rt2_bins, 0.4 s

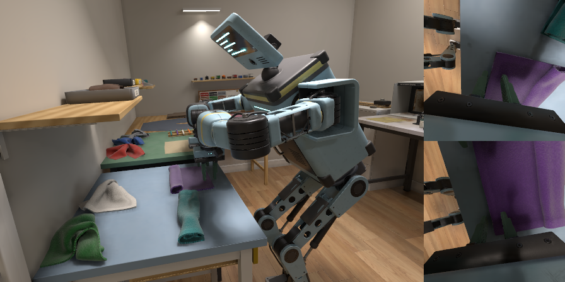R 425 -77 791, 1 22 -98, 100 0 1, 29. L 424 75 791, 1 -11 -99, 100 0 1, 29. Base. Camera 566 949 1162, -17 -95 -25, -98 19 -5

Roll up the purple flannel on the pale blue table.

0 126 128 119 128 128 128 187 126 128 119 128 128 128 187 128 128 128
